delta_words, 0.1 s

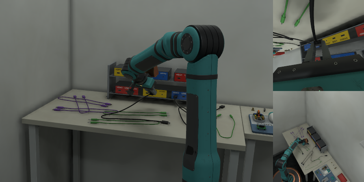R 99 459 1767, 49 64 59, -78 1 63, 19. Camera 565, 1 25 97, 100 -4 0

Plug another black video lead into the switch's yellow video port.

R left 29 up 5 away 49 tipaway 1 ccw 20 close 19
